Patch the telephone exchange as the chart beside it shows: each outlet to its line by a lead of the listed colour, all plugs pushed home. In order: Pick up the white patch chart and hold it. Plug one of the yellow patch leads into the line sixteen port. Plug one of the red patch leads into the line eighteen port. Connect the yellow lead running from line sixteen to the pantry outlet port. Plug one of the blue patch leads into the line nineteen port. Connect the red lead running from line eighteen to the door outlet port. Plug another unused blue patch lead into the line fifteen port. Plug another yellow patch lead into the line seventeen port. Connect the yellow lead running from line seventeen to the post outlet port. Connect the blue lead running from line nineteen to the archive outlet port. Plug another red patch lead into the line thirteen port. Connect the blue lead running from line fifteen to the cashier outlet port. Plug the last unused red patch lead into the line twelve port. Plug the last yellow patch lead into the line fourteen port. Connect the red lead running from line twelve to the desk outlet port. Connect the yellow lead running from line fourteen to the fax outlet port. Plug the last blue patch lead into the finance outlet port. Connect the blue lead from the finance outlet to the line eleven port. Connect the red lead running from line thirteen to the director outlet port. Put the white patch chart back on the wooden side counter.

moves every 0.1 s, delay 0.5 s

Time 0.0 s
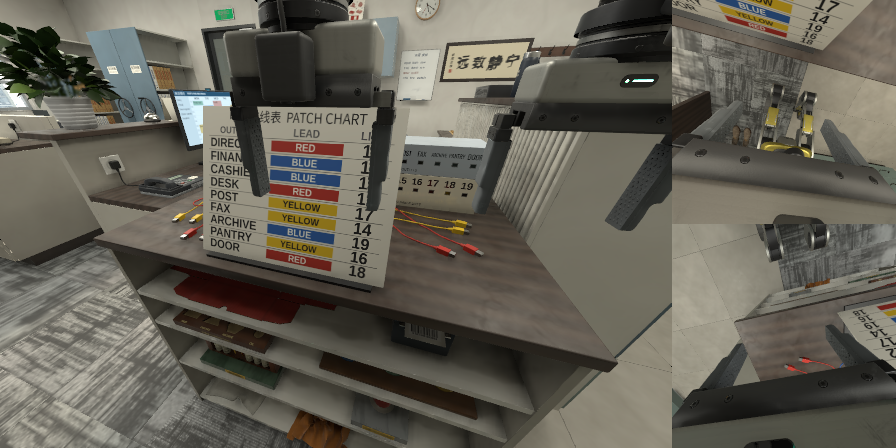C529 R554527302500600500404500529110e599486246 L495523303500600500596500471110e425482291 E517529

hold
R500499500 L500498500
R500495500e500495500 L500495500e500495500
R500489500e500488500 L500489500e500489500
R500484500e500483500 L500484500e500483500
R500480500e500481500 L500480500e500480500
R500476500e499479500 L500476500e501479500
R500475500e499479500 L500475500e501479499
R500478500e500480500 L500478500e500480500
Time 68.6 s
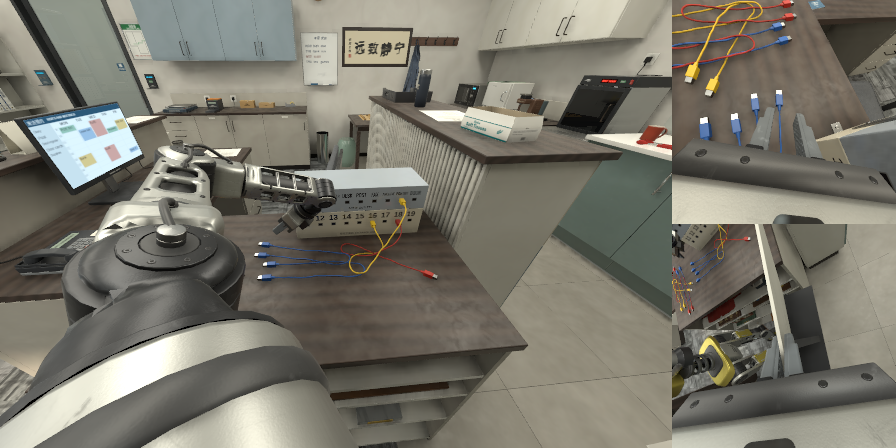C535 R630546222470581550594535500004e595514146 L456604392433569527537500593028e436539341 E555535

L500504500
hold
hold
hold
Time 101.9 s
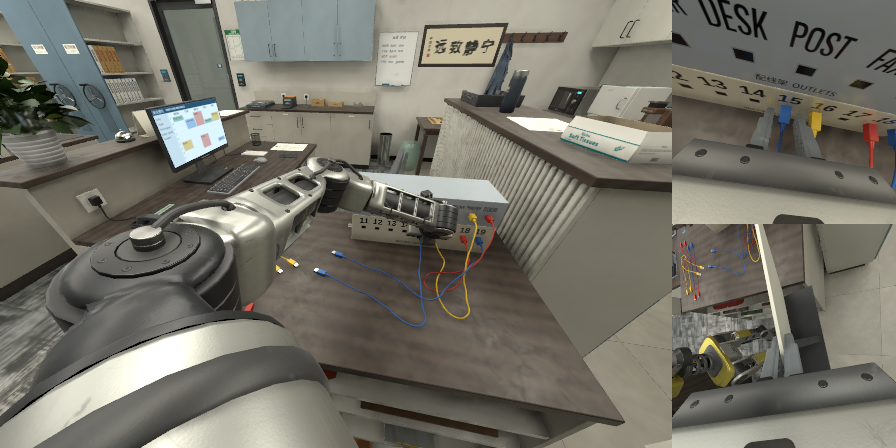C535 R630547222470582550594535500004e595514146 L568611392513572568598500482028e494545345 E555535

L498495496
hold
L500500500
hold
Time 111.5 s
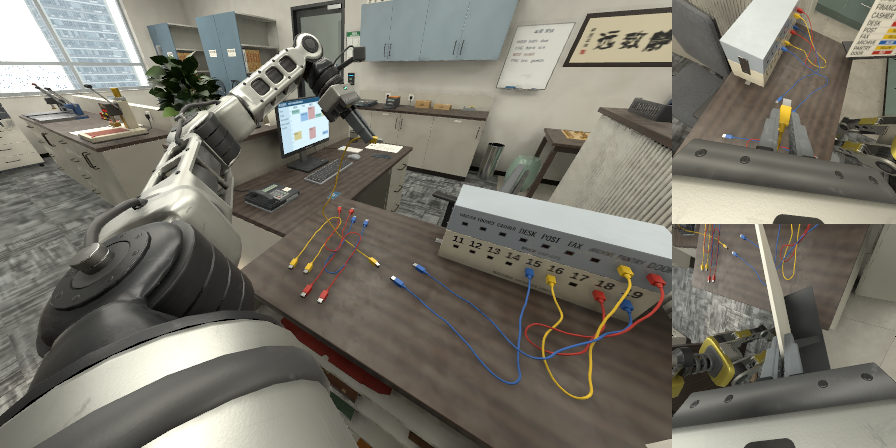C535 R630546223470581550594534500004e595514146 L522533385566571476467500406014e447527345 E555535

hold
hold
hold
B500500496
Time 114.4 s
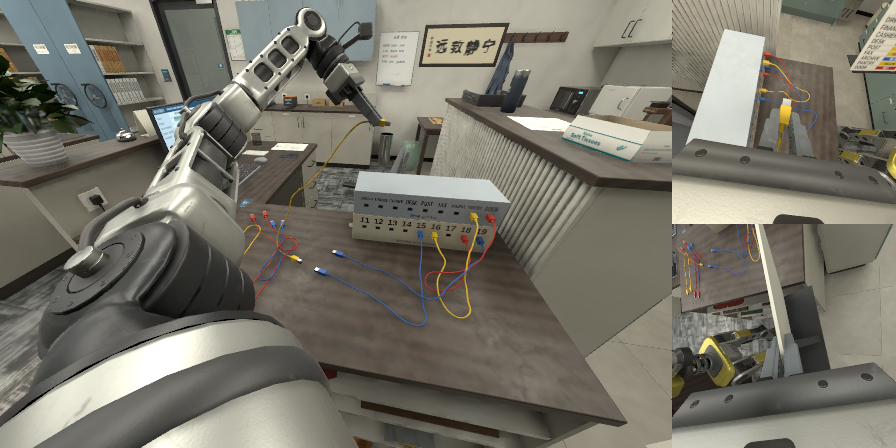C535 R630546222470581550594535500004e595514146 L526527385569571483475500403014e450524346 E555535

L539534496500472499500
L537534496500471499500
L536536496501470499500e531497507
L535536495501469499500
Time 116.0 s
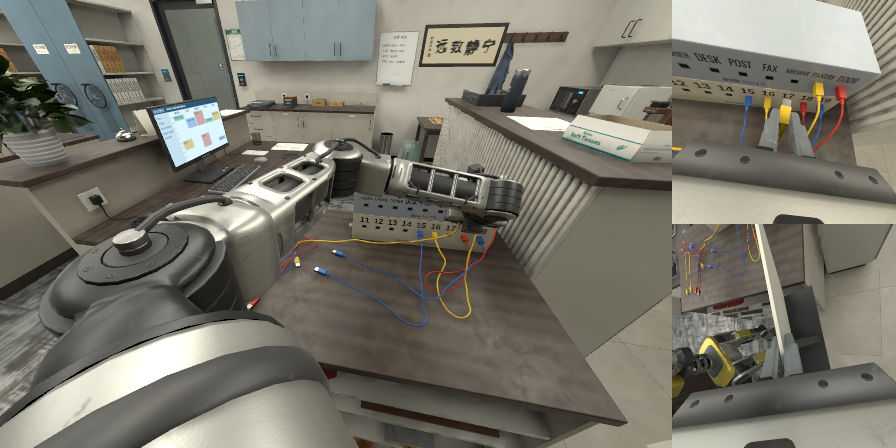C535 R630546222470582550594535500004e595514146 L584587374519567572597500474014e500537344 E555535

L504524510
L502516507
L501508504
L500503501
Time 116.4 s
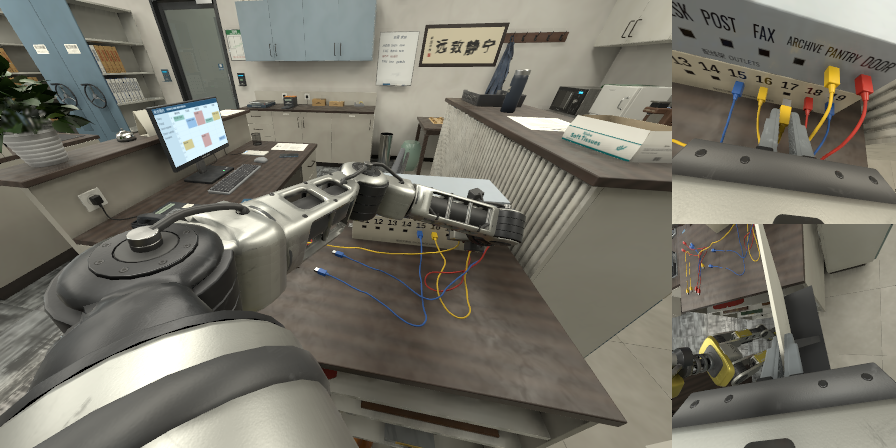C535 R630546222470582550594535500004e595514146 L588602377513567573598500482014e510545338 E555535

L501501500
hold
hold
hold
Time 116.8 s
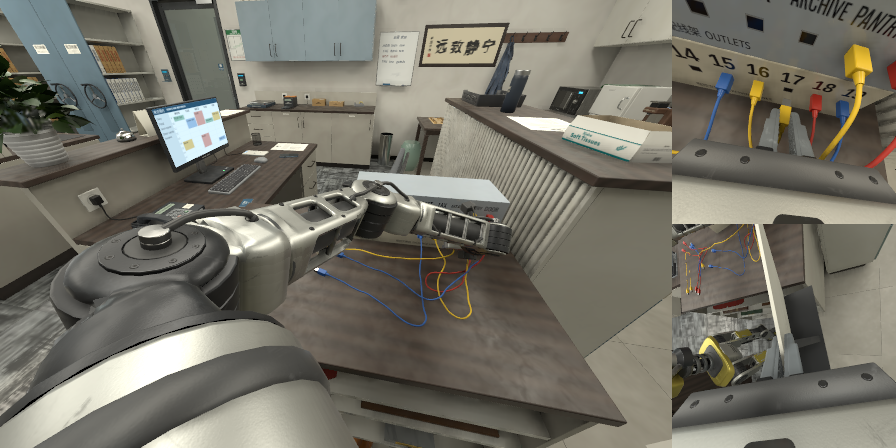C535 R630546222470581550594535500004e595514146 L589612381513567573598500482014e514551334 E555535

L499499500
hold
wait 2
L500500501
L500500504501500500500
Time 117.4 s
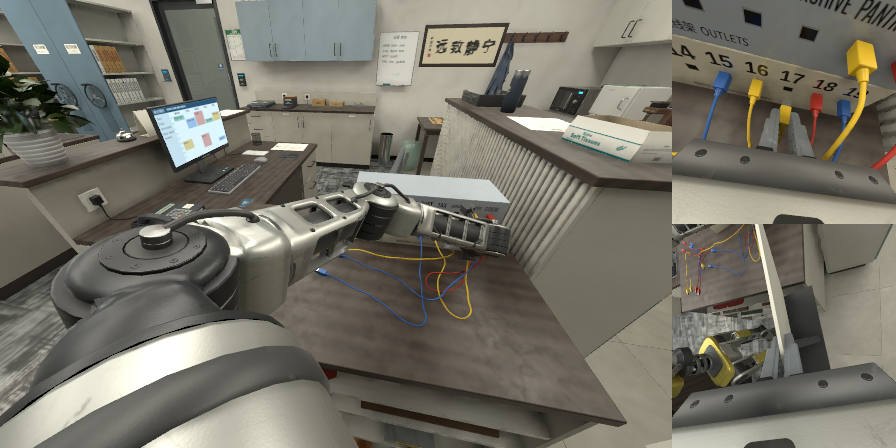C535 R630546222470581550594535500004e595514146 L590612382513567573598500482014e514552333 E555535

L500500505502500500500
L500500506502500499500
L500500506
L500500506501500500500
L501500505
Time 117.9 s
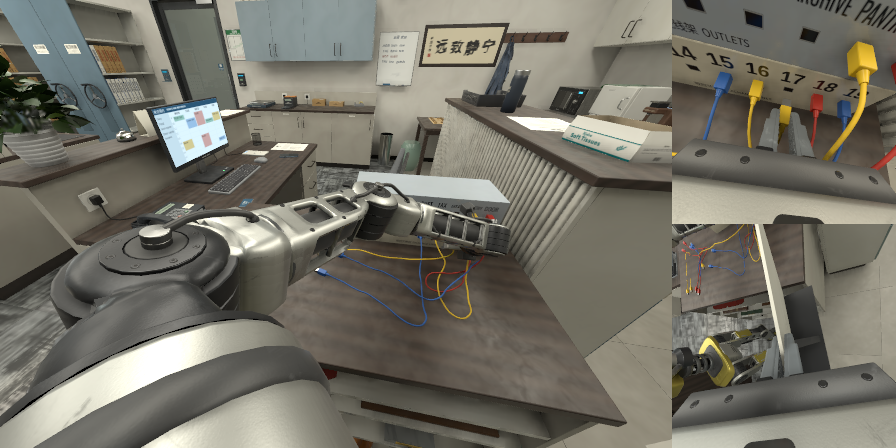C535 R630546222470581550594535500004e595514146 L589612382513567573598500482014e514552333 E555535

L501500506
L501500506
L501500505
L500500506
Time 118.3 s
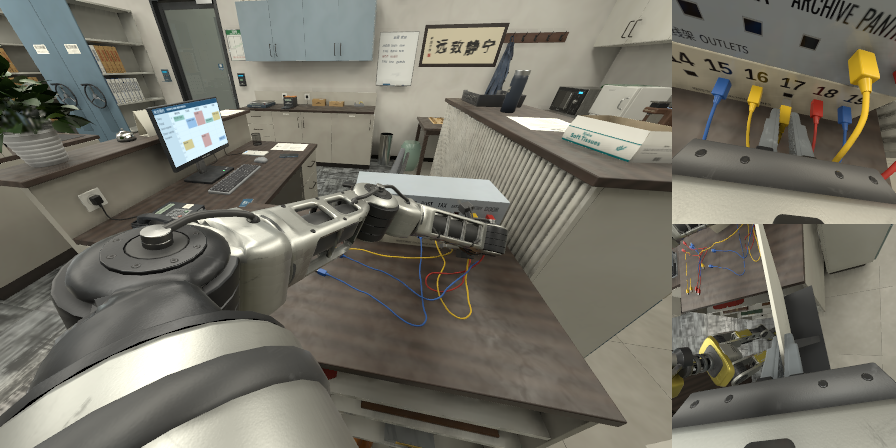C535 R630546222470581550594535500004e595514146 L590612384514565575598500482014e515552333 E555535

L501500508
L501500509
L501500509
L501500511
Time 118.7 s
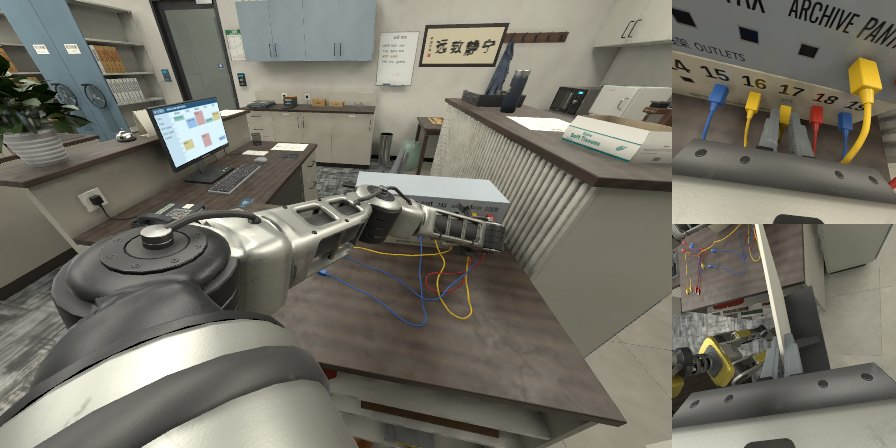C535 R630546222470581550594535500004e595514146 L590612387514565575598500482014e516553332 E555535

L501500513
L501500512
hold
R501499502
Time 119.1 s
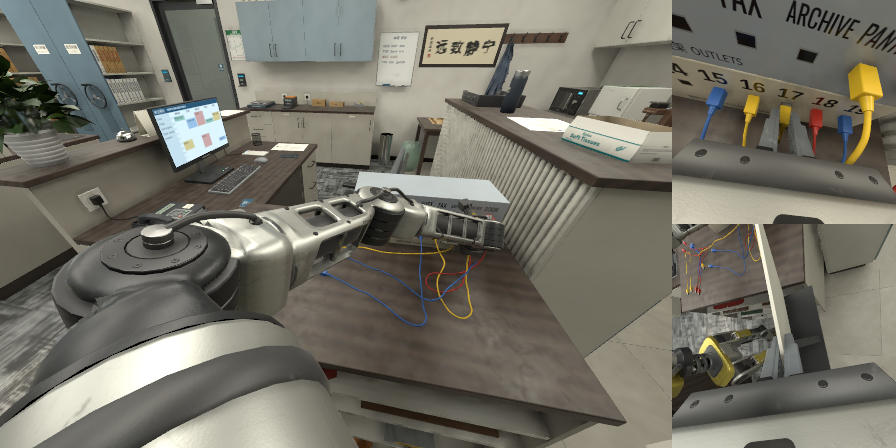C535 R630546223470581550594534500004e595514146 L591612388513565575598500482014e517553331 E555535

hold
hold
L499501506
L499501502502500499514
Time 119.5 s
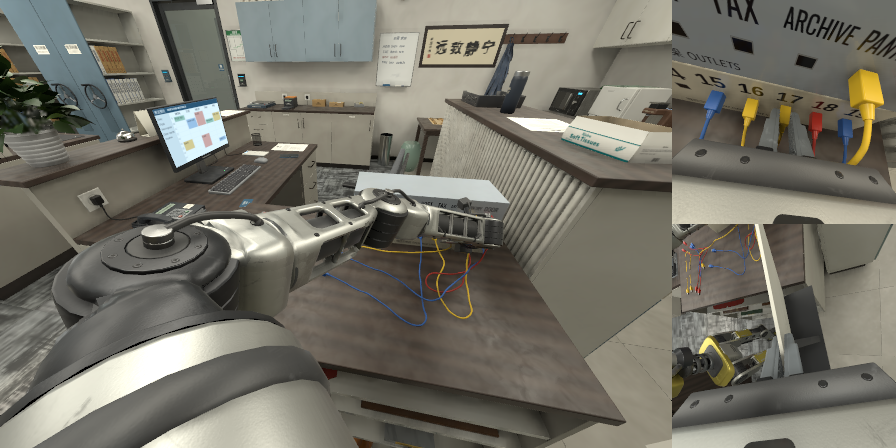C535 R630546223470581550594534500004e595514147 L591612390513566574598500482014e518553331 E555535

L499501501501500499500
hold
hold
L499498499500500500494
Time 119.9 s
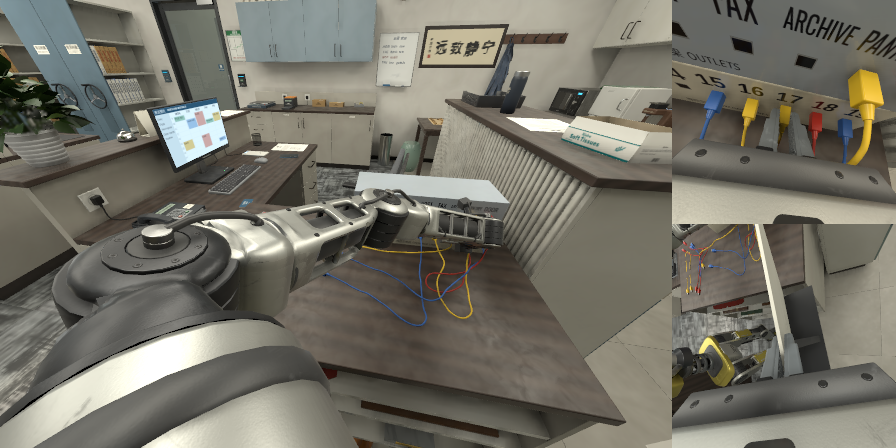C535 R630546223470581550594534500004e595514147 L591612390513566574598501482014e518553331 E555535

L499493497
L500485493e496488507
L500472486
L499461481
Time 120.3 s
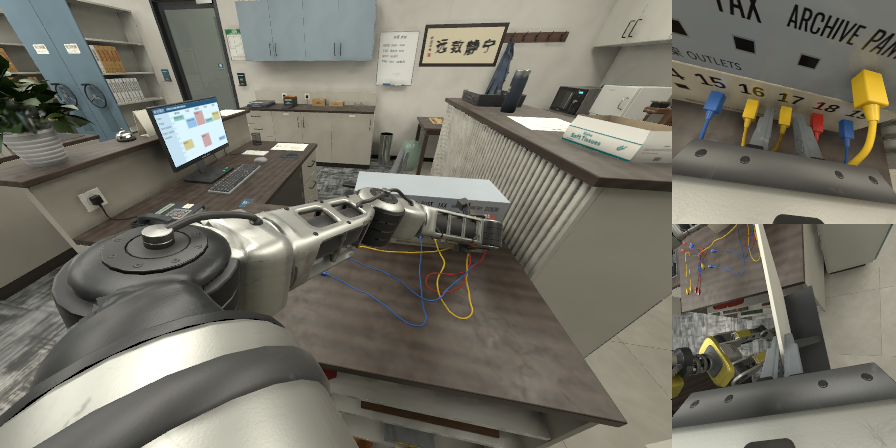C535 R630546223470581550594535500004e595514146 L591612389514565575598500482028e517553331 E555535

L495455479499497500500
L489456479497493501500
L477469485496489501500e490481508
L466484494495485500500e487487509
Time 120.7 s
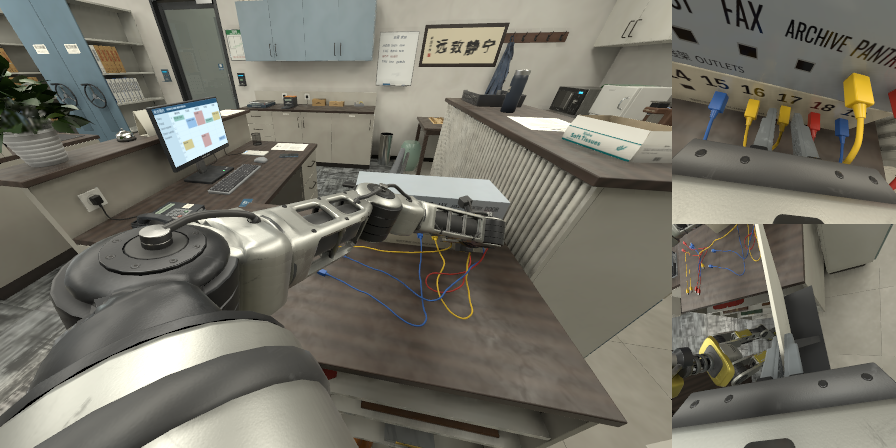C535 R630546222470582550594535500004e595514146 L591609388514565575598500482022e516551333 E555535

L461498502494483500500
L460507504493482500500
L457512506494482500500
L456512507494482499500
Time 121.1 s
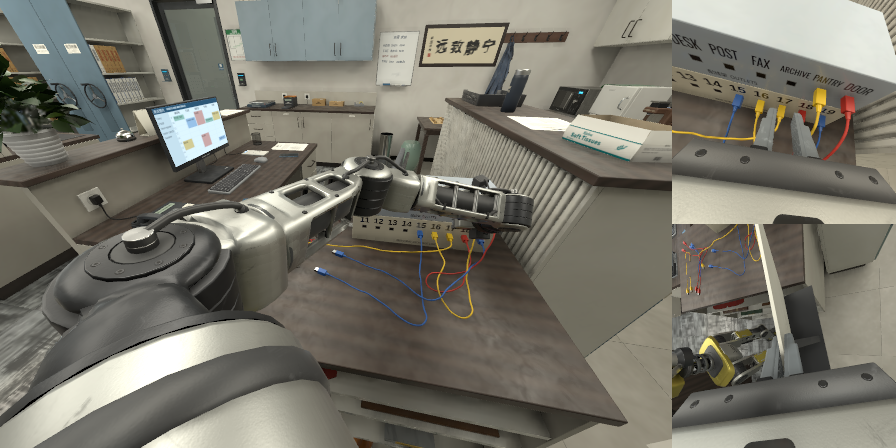C535 R630546223470581550594535500004e595514146 L588590379510566574599500487022e511541337 E555535

L455513506494482498500
L457512506494482498500
L459512505494483498500e477502508
L461512504494483498500e478500507
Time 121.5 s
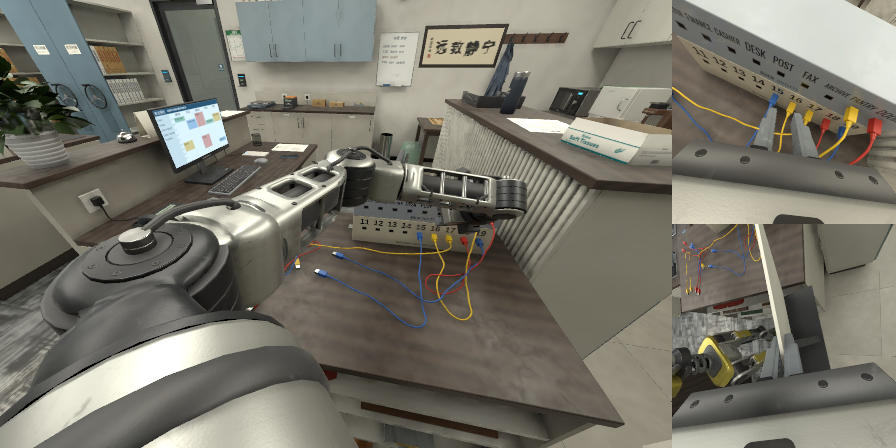C535 R630548222470582550594534500004e595515146 L572590378493572569599500511022e505540342 E555535

L462511504494482497500
L463510503495482496500
L463511503495483496500
L464511503495483496500
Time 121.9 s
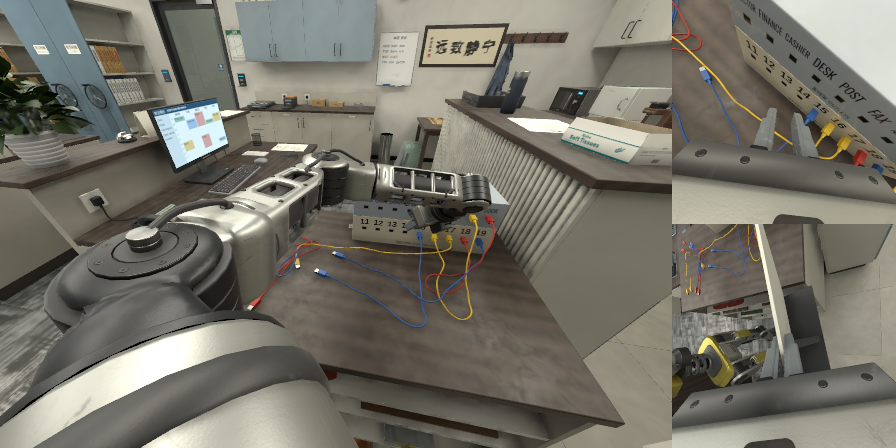C535 R630548222470582550594535500004e595514146 L555594380479578559594499534022e494543346 E555535

L464512504495482496500
L464511504496482496500
L463511505496483496500
L463511505497483495500
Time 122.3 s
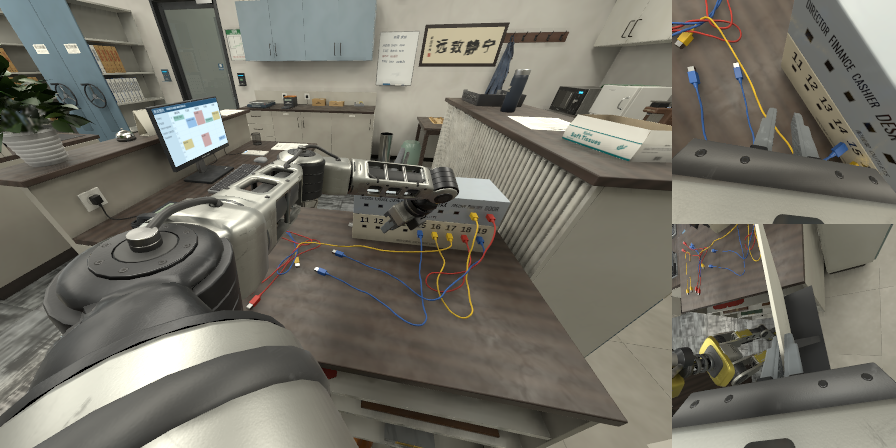C535 R630546223470581550594534500004e595514146 L536598382468584543579499561022e483542349 E555535

L462512506497483494500
L462513507497483494500
L465512507498483495500
L470511507498485495500
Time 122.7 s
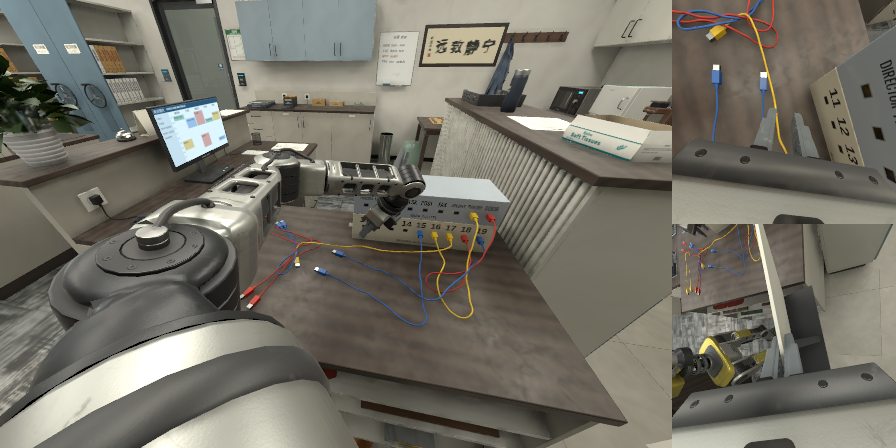C535 R630546222470581550594535500004e595514146 L520603384464589528560500580022e471544349 E555535

L475513506499489496500
L481516505500493498500
L488521503500497499500
L494525502
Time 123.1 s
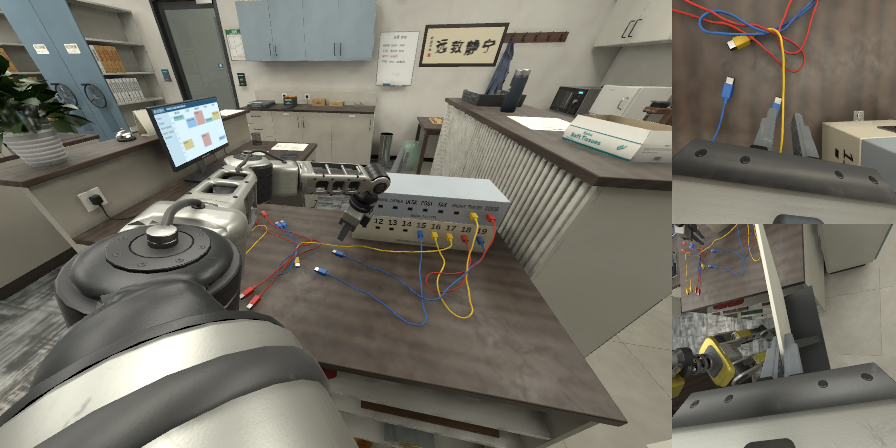C535 R630546222470581550594535500004e595514146 L503609387466593514537500593022e458544348 E555535

L498522501e506503501
L500516501
L500509501
L500505500
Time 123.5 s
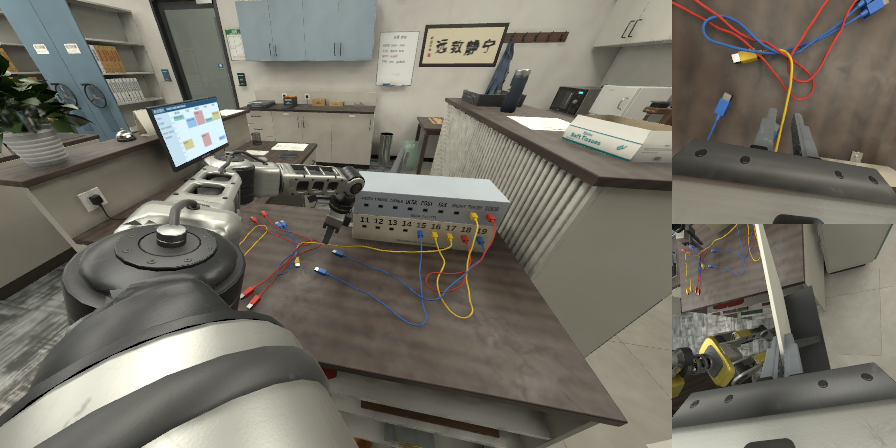C535 R630546222470581550594535500004e595514146 L492615389469595507520500598022e451544347 E555535

L500502500
L500502500
L500502500500500500478
hold
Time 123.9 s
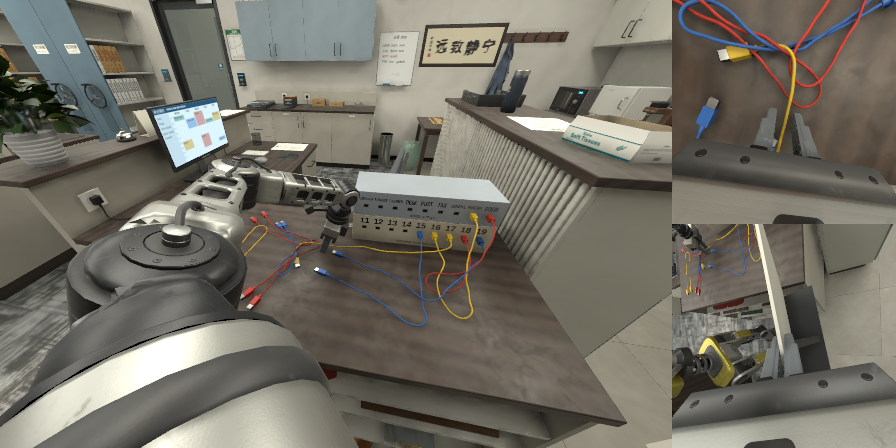C535 R630546223470581550594534500004e595514146 L491624390469595506519500598022e453546347 E555535

hold
L499502501
hold
hold
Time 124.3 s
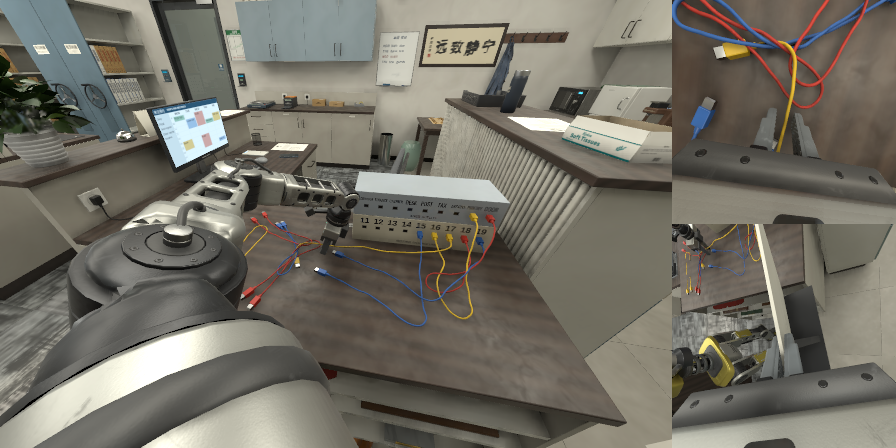C535 R630546223470581550594535500004e595514146 L491626390469595506519500598022e453547347 E555535

L500495501
L500486501501501499500
L501475499502502499500
L502467498503503499500
L503464498504504499500
L504464498504504499500
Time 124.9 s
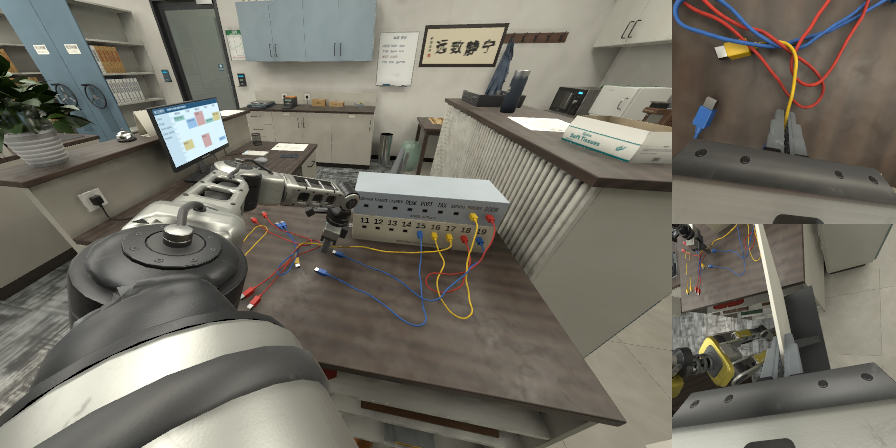C535 R630546223470581550594535500004e595514146 L491626390470595506519500598003e453547347 E555535

L505465497504504499500
L507465496504505499500
L509465495505505499500
L510466495506505498500
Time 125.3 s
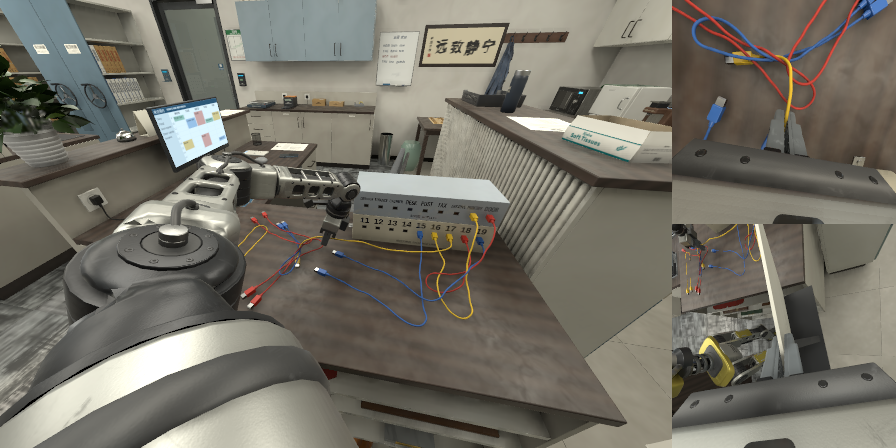C535 R630546222470581550594535500004e595514146 L491618390471595509522497598003e449543346 E555535

L511467494505506498500
L512467493505505498500
L513467493504504498500
L512469493503504499500
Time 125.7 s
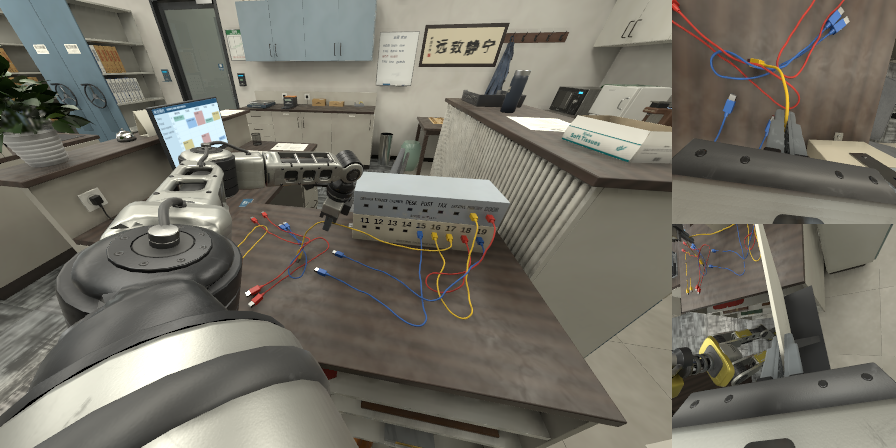C535 R630546223470581550594535500004e595514146 L494600388474595518529490595003e444539345 E555535

L510475495502503499500
L507483497
L504492498
L501498499501500500500
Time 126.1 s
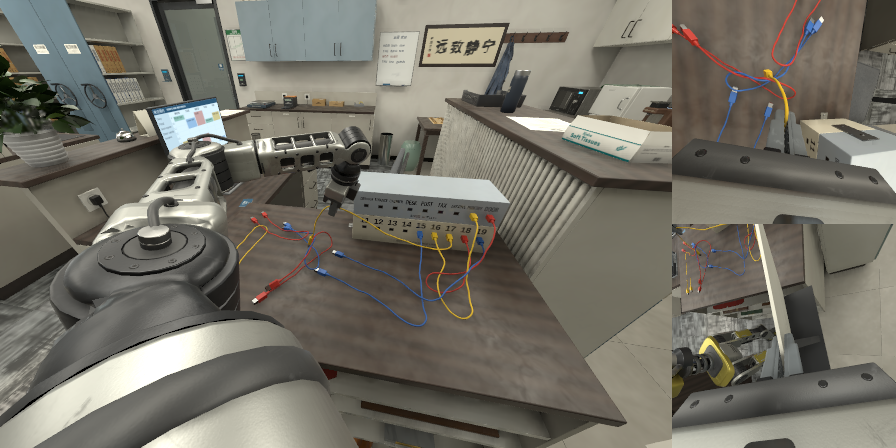C535 R630546222470582550594535500004e595514146 L499585386479594528536480591003e443537344 E555535

hold
hold
hold
hold
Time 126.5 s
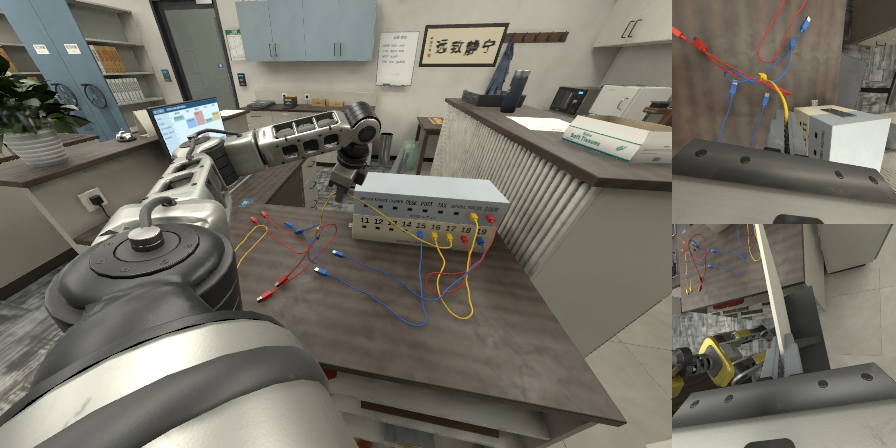C535 R630546223470581550594535500004e595514146 L503574383482593532540477589003e445536345 E555535

hold
L499500501
hold
L499500500
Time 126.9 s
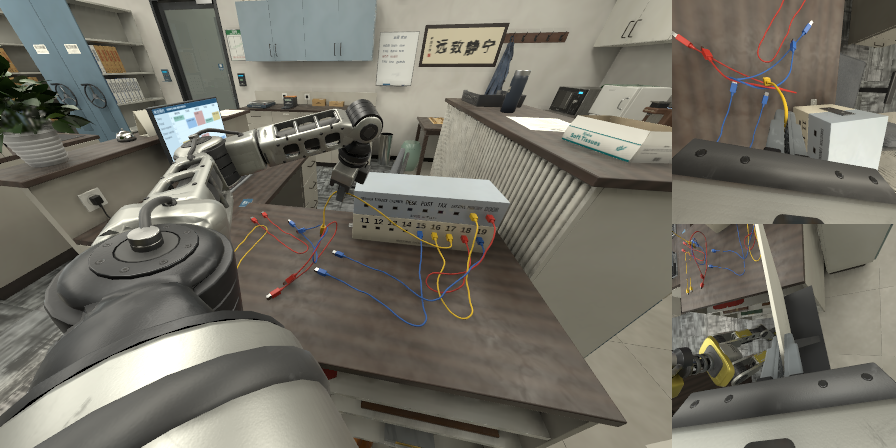C535 R630546222470581550594535500004e595514146 L504573383482593533540476589003e445536345 E555535

hold
hold
hold
hold
